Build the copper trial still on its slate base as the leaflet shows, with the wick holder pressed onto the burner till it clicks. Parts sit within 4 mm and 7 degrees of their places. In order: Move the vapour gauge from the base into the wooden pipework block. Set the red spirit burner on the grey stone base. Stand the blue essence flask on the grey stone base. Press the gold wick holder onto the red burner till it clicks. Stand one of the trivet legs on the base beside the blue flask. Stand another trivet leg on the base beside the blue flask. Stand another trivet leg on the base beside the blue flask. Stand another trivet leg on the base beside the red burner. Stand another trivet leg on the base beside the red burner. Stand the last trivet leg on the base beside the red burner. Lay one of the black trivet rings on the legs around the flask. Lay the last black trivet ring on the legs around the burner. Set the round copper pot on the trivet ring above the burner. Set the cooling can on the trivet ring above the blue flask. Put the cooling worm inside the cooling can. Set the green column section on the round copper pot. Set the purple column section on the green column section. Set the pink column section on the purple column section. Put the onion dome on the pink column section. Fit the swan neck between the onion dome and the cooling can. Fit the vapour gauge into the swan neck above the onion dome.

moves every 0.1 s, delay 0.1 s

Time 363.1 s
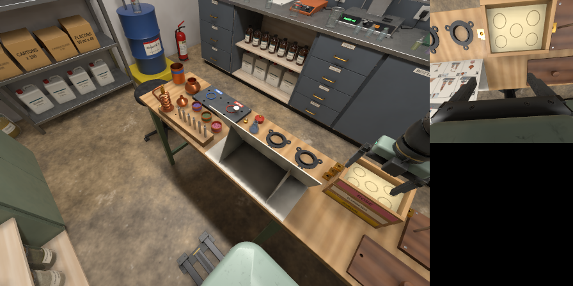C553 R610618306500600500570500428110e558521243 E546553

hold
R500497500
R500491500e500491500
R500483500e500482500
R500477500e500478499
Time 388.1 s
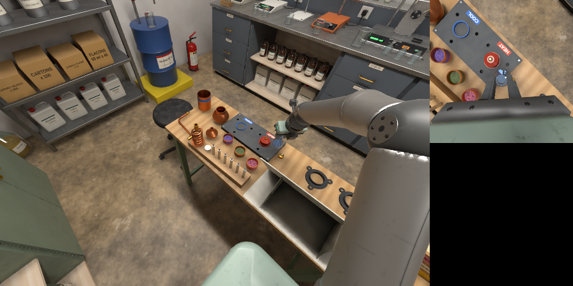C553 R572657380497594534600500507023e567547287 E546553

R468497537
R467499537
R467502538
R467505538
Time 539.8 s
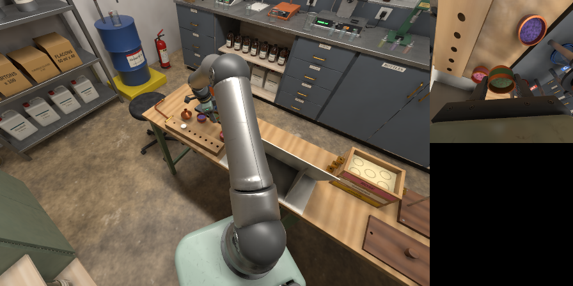C553 R501665419533594502495500600055e509561348 E479553

R519455513
R523458516
R527461518
R531465520
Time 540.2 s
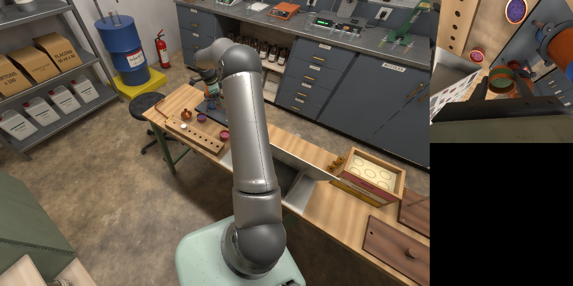C553 R509645425533594501495500600055e515555344 E479553

R533471522
R533484522
R531497521500500500500
R521509514
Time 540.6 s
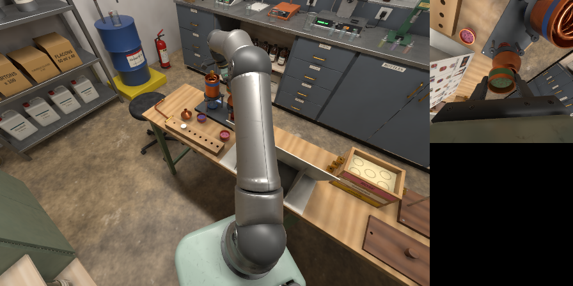C553 R523633434533594501495501600055e520558347 E479553

R510517506
R503512502
R501504501500500500500
R500500500
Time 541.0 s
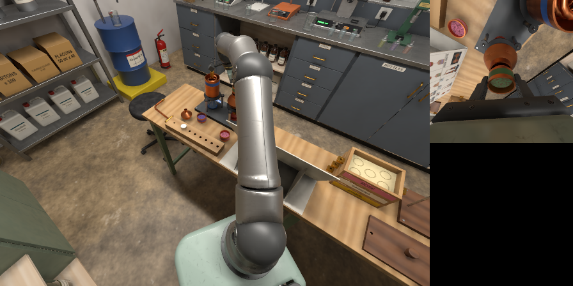C553 R529638438533594501495501600055e523563350 E479553

hold
hold
R499501499
R499503498
R499504499
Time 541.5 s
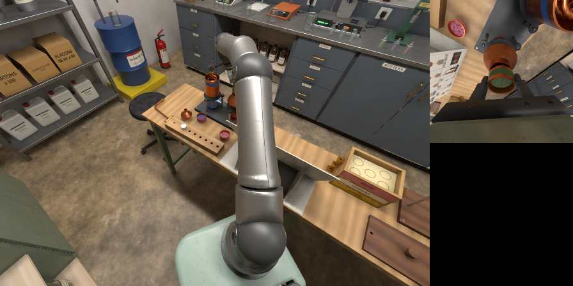C553 R529638438533594501495501600055e523563350 E479553

R500504500
R500505500
R500505499
R500505499
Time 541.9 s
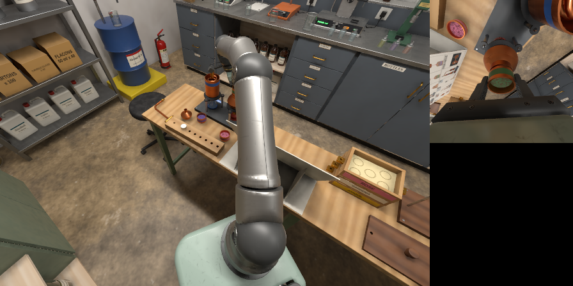C553 R529640438533594501495501600055e523563350 E479553

R500504500
hold
hold
R500501500500500500511
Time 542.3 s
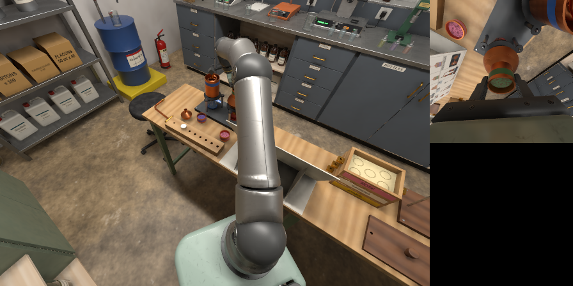C553 R529642438533594501495501600055e523563350 E479553

hold
hold
R500500500
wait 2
R500489500
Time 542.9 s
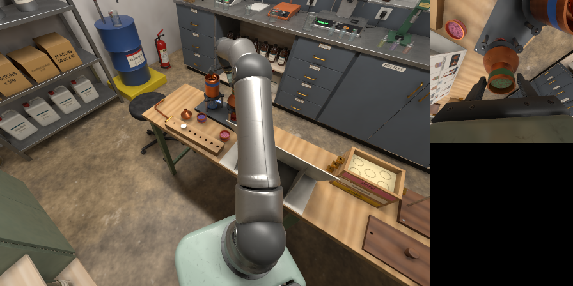C553 R529642438533594501495501600066e523563350 E479553

R499478500
R493475499500499500500
R485480499500498501500
R471490499499496502500
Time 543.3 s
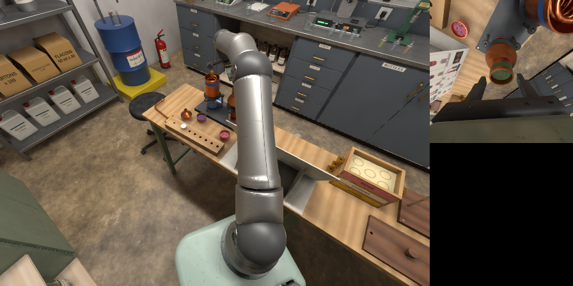C553 R526633437533594502493500600066e521560349 E479553

R459501498499495502505
R453510498499494502500
R454517497500493503500
R456523498500493504500
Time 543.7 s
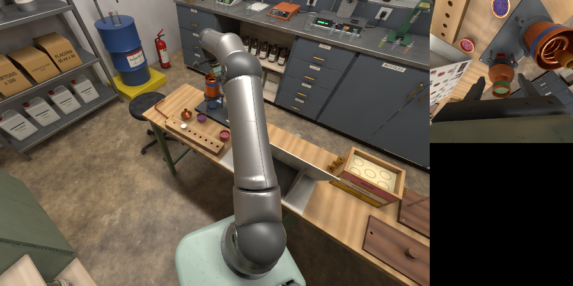C553 R509635437530595503486501599071e516562349 E479553

R458528498499492504500
R462533498499492504500e491514507
R467537498499492504500
R472541498499492504500
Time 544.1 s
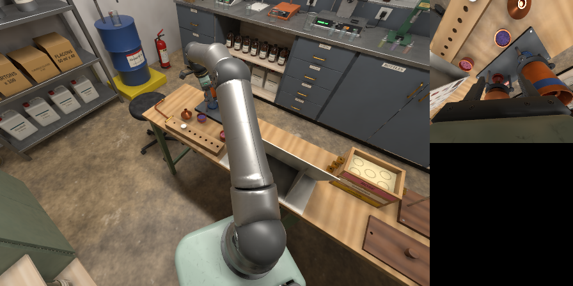C553 R492648436524597505474501597071e510566351 E479553

R475544499500493504500
R483546499500494503500
R489545499499494503500
R494536500499496502500
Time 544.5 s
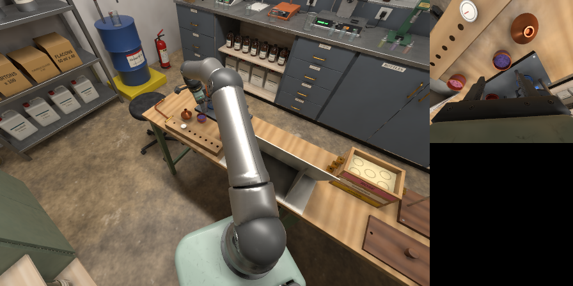C553 R482668435518598506464501593071e507575355 E479553

R498525500500498502500
R499512500
R500503500
R500500500
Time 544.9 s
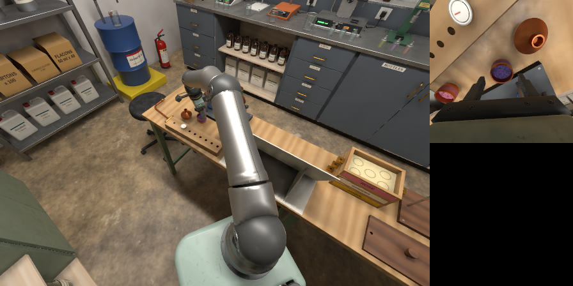C553 R481677435516599506461500592071e507581357 E479553

hold
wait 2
R501508501500499499500
R501517501501499499500
R500519501
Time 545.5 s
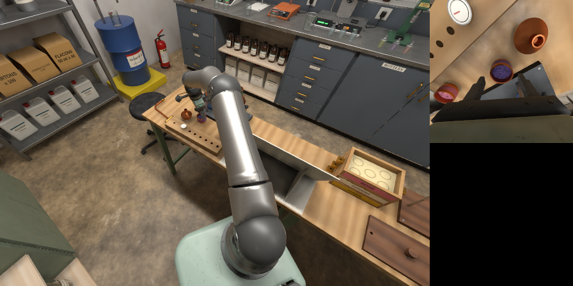C553 R481678436516598507461500592071e506582358 E479553

R499515500
R499512500
R500510500
hold
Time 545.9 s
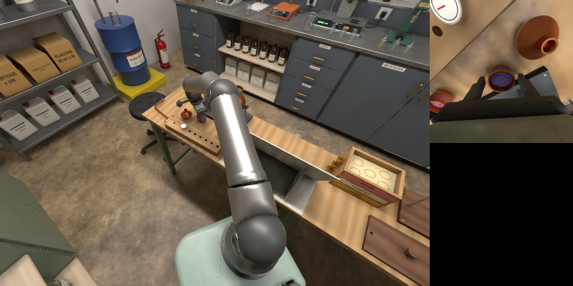C553 R481685436517598507460500592071e505586359 E479553

R500501500
R500500500500500500475
hold
hold
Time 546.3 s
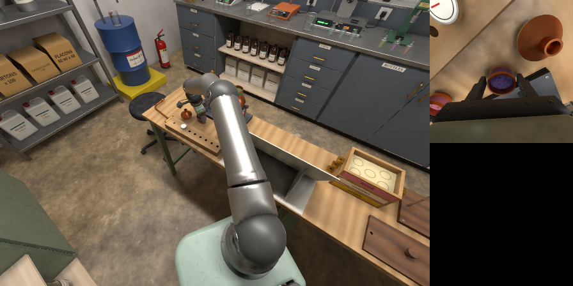C553 R481687436516598507460500592054e505587359 E479553

hold
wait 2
R500487500500501500500
R500473500500503500500
R502460500500506500500
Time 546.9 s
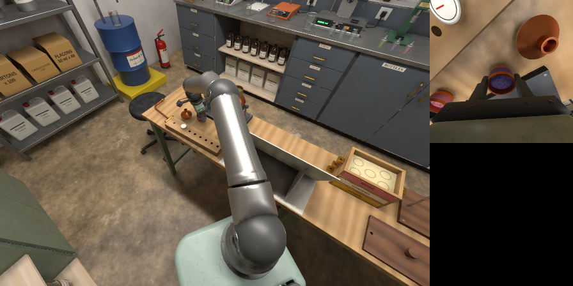C553 R481683436517598507461500592055e506585358 E479553

R505454499500509500500
R508450500500511500500
R511449500499512500500
R516451500499513500500
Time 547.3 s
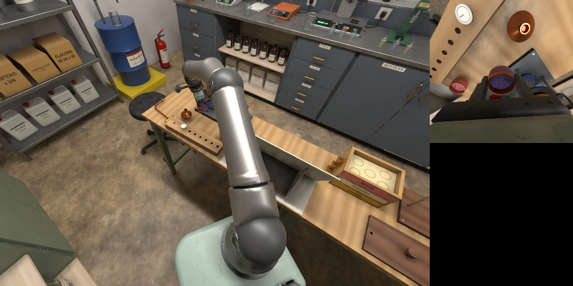C553 R484663436517598505475499597055e507575355 E479553

R520452501500513500500
R524455501500514500500
R528458501500514500500
R534462501500513499500
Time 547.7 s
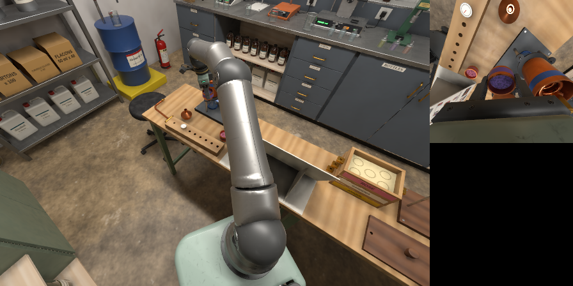C553 R493642436518598501496500600055e511567351 E479553

R538466502500513499500
R542473503500513500500
R546480503500512500500
R548489503500511500500
